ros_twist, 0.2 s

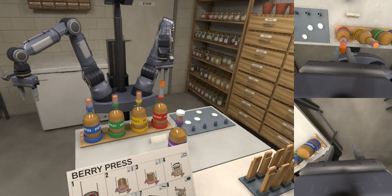R 280 -542 1032, 0 0 -100, -49 -87 0, 60. L 340 175 1077, 0 0 -100, -4 -100 0, 23. Base. Camera 1269 -271 1447, -84 32 -43, 34 94 2

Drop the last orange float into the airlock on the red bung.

right_twist: {linear: {x: 0.000, y: 0.000, z: 0.000}, angular: {x: 0.00, y: 0.00, z: 0.00}}
right_gripper: {position: 0.060}
left_twist: {linear: {x: -0.001, y: -0.004, z: -0.008}, angular: {x: 0.01, y: 0.01, z: 0.00}}
left_gripper: {position: 0.020}
cmd_vel: {linear: {x: 0.000, y: 0.000}, angular: {z: 0.00}}
